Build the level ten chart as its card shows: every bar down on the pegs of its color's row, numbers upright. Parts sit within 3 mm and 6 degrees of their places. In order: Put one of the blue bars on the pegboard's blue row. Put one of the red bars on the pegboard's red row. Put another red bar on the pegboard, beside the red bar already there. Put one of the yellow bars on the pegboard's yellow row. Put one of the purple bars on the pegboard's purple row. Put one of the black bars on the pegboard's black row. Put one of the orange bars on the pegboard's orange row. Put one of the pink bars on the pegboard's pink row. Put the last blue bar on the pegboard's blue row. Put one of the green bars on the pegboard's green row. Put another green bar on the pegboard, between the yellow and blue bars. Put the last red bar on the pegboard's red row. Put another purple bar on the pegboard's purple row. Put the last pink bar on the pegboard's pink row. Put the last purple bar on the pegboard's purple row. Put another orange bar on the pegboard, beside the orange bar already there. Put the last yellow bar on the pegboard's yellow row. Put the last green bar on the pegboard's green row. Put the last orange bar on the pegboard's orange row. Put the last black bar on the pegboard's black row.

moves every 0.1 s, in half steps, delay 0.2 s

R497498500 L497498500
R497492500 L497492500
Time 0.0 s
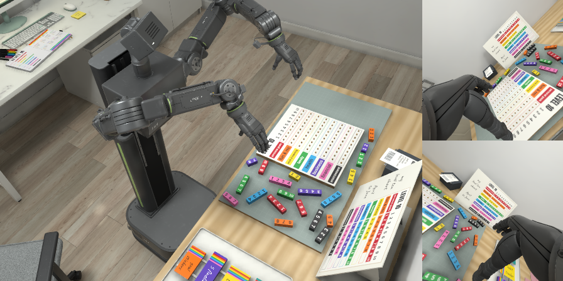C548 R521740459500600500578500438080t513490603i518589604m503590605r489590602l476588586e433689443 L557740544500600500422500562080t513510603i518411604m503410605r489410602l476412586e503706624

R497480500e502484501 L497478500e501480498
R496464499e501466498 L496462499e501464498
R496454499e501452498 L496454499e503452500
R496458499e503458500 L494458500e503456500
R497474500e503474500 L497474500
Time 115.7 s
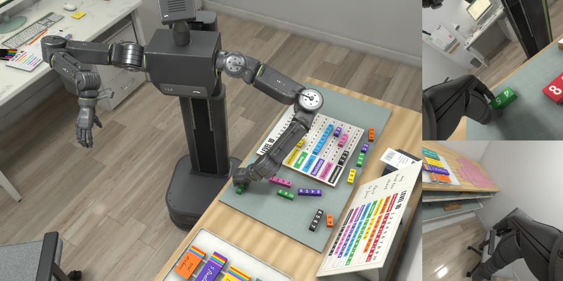C548 R378756489500600500479500402080t513490603i518589604m503590605r489590602l476588586e334716570 L512816470500600500589500454007t513475604i513447605m506463560r492466553l482467548e576753513

hold
Lt501492498
Li501508498r500501500
Lr500501500
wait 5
L500476503
L500454503
L505436504500494500500
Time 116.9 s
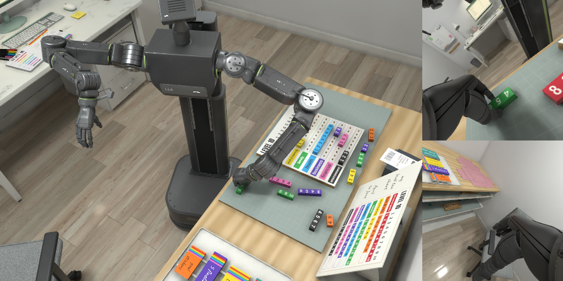C548 R378756489500600500479500402080t513490603i518589604m503590605r489590602l476588586e334716570 L512815470500600500589500454007t513475604i513447606m506463559r492469552l483467546e576753513

L514436512500486500500
L537452528500462500500
L561472546500436500500
L584488562502414501500
L593494570502404501500
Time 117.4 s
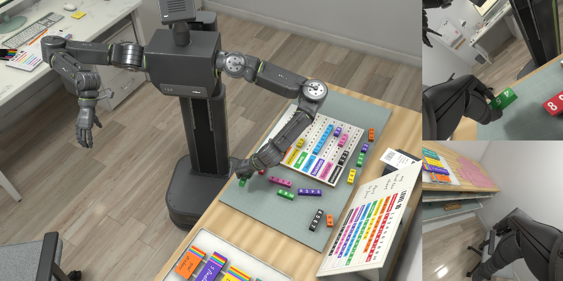C548 R378757489500600500479500402080t513490603i518589604m503590605r489590602l476588586e334716570 L519804475501600500598499479007t513475604i513447606m506463559r492469552l483467546e582742521

L597498574499398502500e514354624
L599498572500396500500
L599498572500396500500
L599498572500398500500
L599500572500398500500
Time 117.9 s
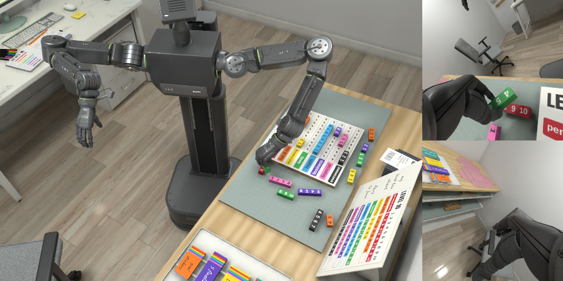C548 R378756489500600500479500402080t513490603i518589604m503590605r489590602l476588586e334716570 L540803490500600500585500553007t513475604i513447606m506463559r492469552l483467546e586712548

L599500572500398500500
L599500572500398500500
L599498572501398498500
L597498574501398498500
L597500574501398498500e470448508
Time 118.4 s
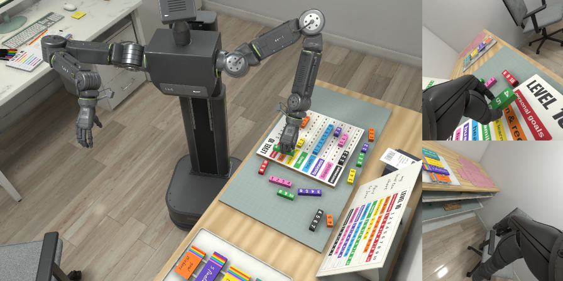C548 R379756489500600500479500402080t513490603i518589604m503590605r489590602l476588586e334715569 L559803504499600500530501595007t513475604i513447606m506463559r492469552l483467546e579699567

L596500572501398498500e476448472
L597500571501398498500e483450439
L598502569501398498500e493460415
L595508567501400498500e498474402
L583512559501412498500e506490403
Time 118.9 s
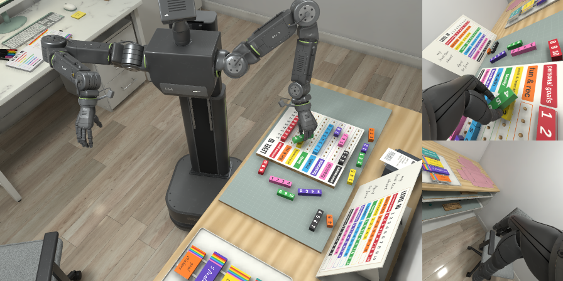C548 R378756489500600500479500402080t513490603i518589604m503590605r489590602l476588586e334715570 L583803521499600500447500585007t513475604i513447606m506463559r492469552l483467546e574689563

L567512548501430498500e505502416
L544510532501454498500e506506443
L524508518500474500500e504508467
hold
hold
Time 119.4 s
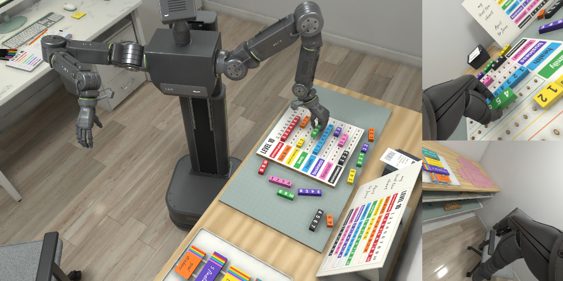C548 R379756489500600500479500402080t513490603i518589604m503590605r489590602l476588586e334715570 L595805529500600500417500555007t513475604i513447606m506463559r492469552l483467546e574688549

L499500502501500498500
hold
hold
hold
hold
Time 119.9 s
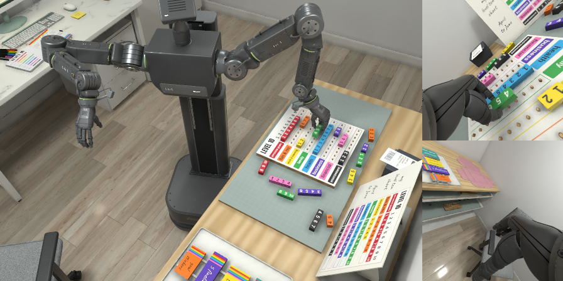C548 R379756489500600500479500402080t513490603i518589604m503590605r489590602l476588586e334715570 L595806530500600500416500555007t513475604i513447606m506463559r492469552l483467546e575688547

hold
L499502502
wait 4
L499502502
L497504503499500502500
L497508503
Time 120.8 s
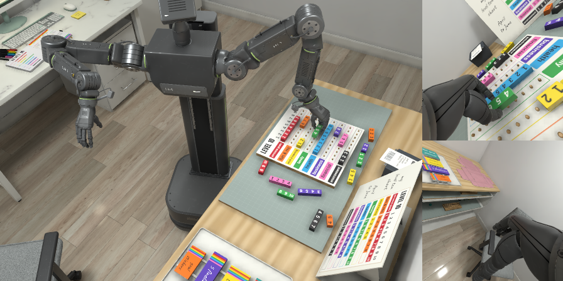C548 R379756489500600500479500402080t513490603i518589604m503590605r489590602l476588586e334715570 L595806530500600500416500555007t513475604i513447606m506463559r492469552l483467546e575689547

L499510502
L500512500
L500514500
L499514502
L500514503
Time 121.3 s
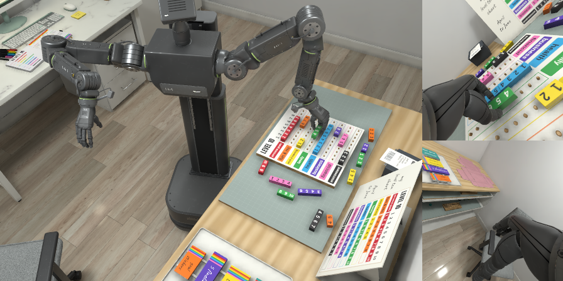C548 R379756489500600500479500402080t513490603i518589604m503590605r489590602l476588586e334715570 L594808530500600500416500555007t513475604i513447606m506463559r492469552l483467546e576691547

L500512503
L499512502
L499510502
L499508502
hold
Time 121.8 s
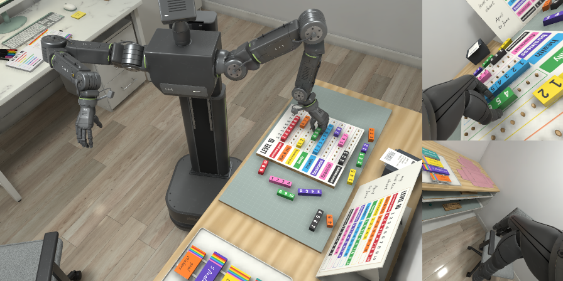C548 R379756489500600500479500402080t513490603i518589604m503590605r489590602l476588586e334715570 L594811530499600500416500555007t513475604i513447606m506463559r492469552l483467546e578694546

L500498500
hold
hold
hold
L499500502
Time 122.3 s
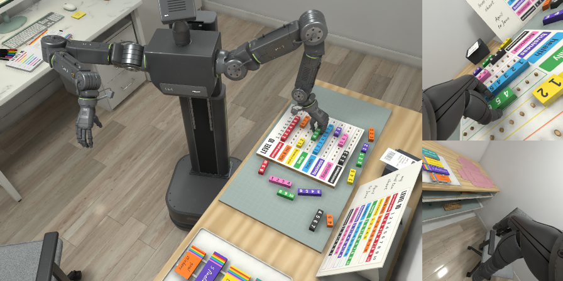C548 R379756489500600500479500402080t513490603i518589604m503590605r489590602l476588586e334715570 L594811530500600500416500555007t513475604i513447606m506463559r492469552l483467546e578694546

hold
L500498503
L500494503
L499490502
L499486502
L500490500500504500500
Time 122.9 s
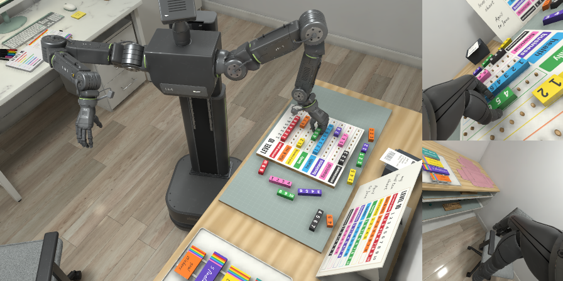C548 R379756489500600500479500402080t513490603i518589604m503590605r489590602l476588586e334715570 L594811530500600500417500555007t513475604i513447606m506463559r492469552l483467546e578693546

L498494499500510500500
L498502499
L497508500
L499512502
L499514502
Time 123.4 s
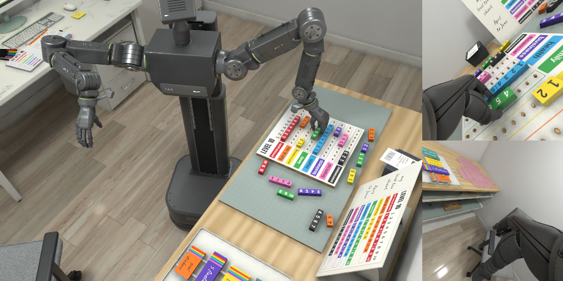C548 R378756489500600500479500402080t513490603i518589604m503590605r489590602l476588586e334715570 L594810529500600500419500559007t513475604i513447606m506463559r492469552l483467546e577693547

hold
hold
hold
hold
L502500501
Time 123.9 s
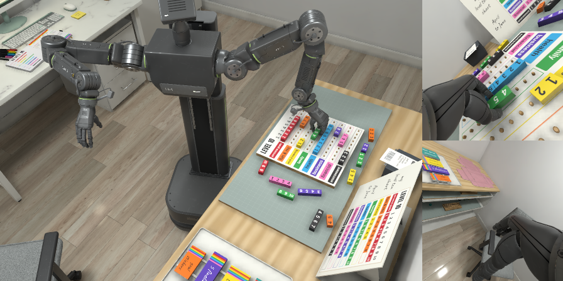C548 R378756489500600500479500402080t513490603i518589604m503590605r489590602l476588586e334715570 L594811529500600500419500559007t513475604i513447606m506463559r492469552l483467546e578694546

L502498501
L500498503500496500500
L502498504500492500500
L502500504
L500504503
hold
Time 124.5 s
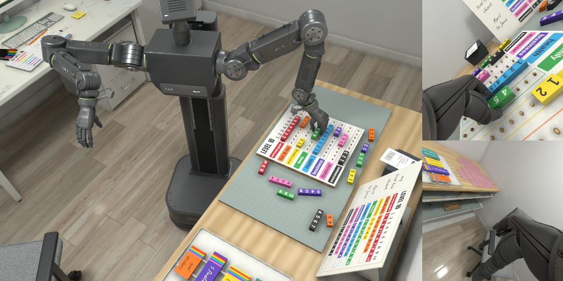C548 R379756489500600500479500402080t513490603i518589604m503590605r489590602l476588586e334715570 L594811530500600500417500556007t513475604i513447606m506463559r492469552l483467546e578694546

L499506502
hold
hold
L500500500r500501500
hold
hold
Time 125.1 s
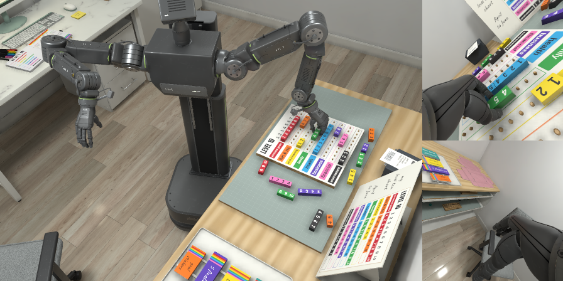C548 R378756489500600500479500402080t513490603i518589604m503590605r489590602l476588586e334715570 L594812530500600500417500556007t513475604i513447606m506463559r492470553l483467546e579695546

Lr500501501
Li501505499
hold
L500500503t501494499i501504499
Lt500498500i500501500
Lt500501500i500500499
Lt500502500i500499500
Lt500502500i500498500
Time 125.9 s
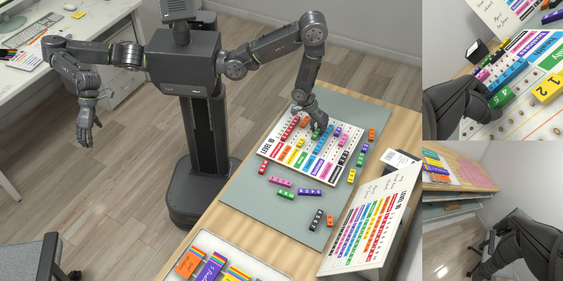C548 R378756489500600500479500402080t513490603i518589604m503590605r489590602l476588586e334715570 L594812530500600500417500556008t513476605i513446606m506463559r492471553l483467546e578695546

Lt500502500i499497500
Lt500503500i499495500
Lt500502500
Li499494500
hold
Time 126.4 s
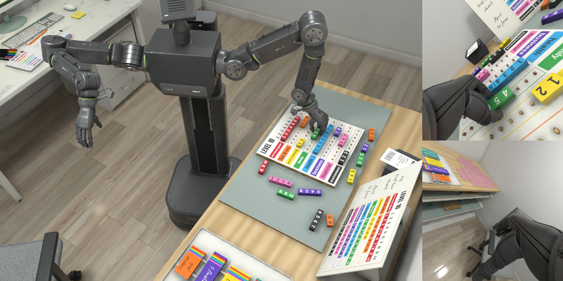C548 R378756489500600500479500402080t513490603i518589604m503590605r489590602l476588586e334715570 L594812530500600500417500556012t513479605i513445605m506463559r492471553l483467546e578695546

Li499494500
Li499493501
hold
Li499493501
L503500500i499493500
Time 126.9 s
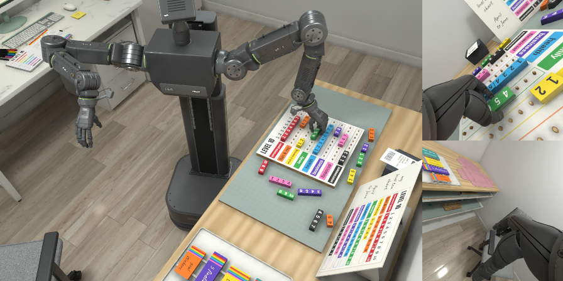C548 R378756489500600500479500402080t513490603i518589604m503590605r489590602l476588586e334715570 L594812530500600500417500556013t513479605i513444605m506463559r492471553l483467546e578695546

L503498500
L503496500i499493500
L504492501i499493501
L504488501
L502478501
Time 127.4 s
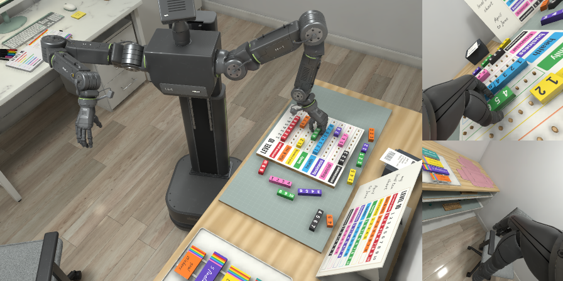C548 R378756489500600500479500402080t513490603i518589604m503590605r489590602l476588586e334715570 L594811530500600500417500556014t513479605i512441605m506463559r492471553l483467546e578694546

L499466502i501500500m500500501r500499500l500500501
L499460502i501503500r500498501
L499460502i501504500m500500502r500499500e474462499
L500470500i500504500m500500502r499498502l500500501e479472490
L499480502i500503499r499498502l500500502e486482486
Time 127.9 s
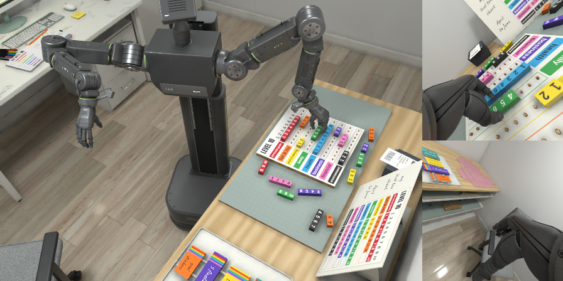C548 R378756489500600500479500402080t513490603i518589604m503590605r489590602l476588586e334715569 L594804530500600500417500556016t513480605i513439606m506463560r492469554l483467547e574687547

Lm499500502
hold
Lr500499500l500500501
hold
hold
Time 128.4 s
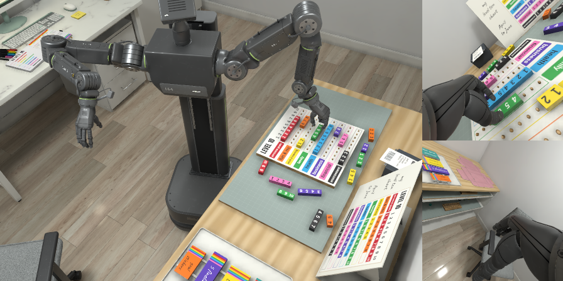C548 R379756489500600500479500402080t513490603i518589604m503590605r489590602l476588586e334715570 L594802530500600500417500556014t513480605i513442605m505463562r492467556l482467550e572685545

L507500495t500502500i500498500
L517500486500498500500
L545500459500494500500t500502500e498506459
L572502433500490500500e496512424
L598504408500488500500e492522397
L610506394498486499500e492534391
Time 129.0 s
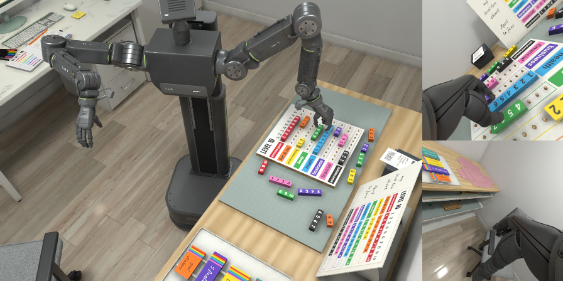C548 R378756489500600500479500402080t513490603i518589604m503590605r489590602l476588586e334715570 L601802524499600500415499553017t512482605i513440605m505463562r492467556l482467550e572686539

L615506390498486499500e492544397
L611504392498486499500e495550410
L600502406498486499500e501550430
L581502425500488497500e504544451
L554500451e503532469
